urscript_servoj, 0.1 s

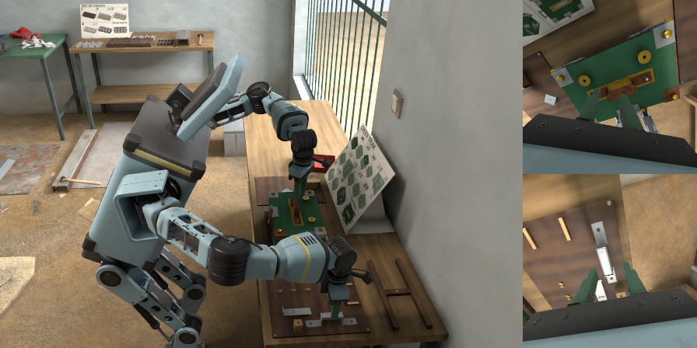R joints 126 53 -111 78 -82 77 21, 572 -406 73, -1 0 -100, 6 -100 0, 44. L joints 137 15 -106 88 -69 80 36, 514 38 180, -1 0 -100, -52 -85 1, 34. Torso joints 400. Base. Camera 352 -1317 1089, 1 85 -52, 100 -2 0
servoj([2.1911, 0.9208, -1.9388, 1.3697, -1.4295, 1.3520, 0.3591]) # right
rq_move(152) # right
servoj([2.3969, 0.2661, -1.8583, 1.5347, -1.2098, 1.4019, 0.6369]) # left
rq_move(175) # left
set_torso([0.400])
set_base([0.000, 0.000, 0.0000])

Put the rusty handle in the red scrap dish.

servoj([2.1880, 0.9201, -1.9392, 1.3673, -1.4291, 1.3498, 0.3577]) # right
servoj([2.3674, 0.2565, -1.8193, 1.5496, -1.2469, 1.4177, 0.2945]) # left
set_torso([0.401])
set_base([0.000, 0.000, -0.0001])
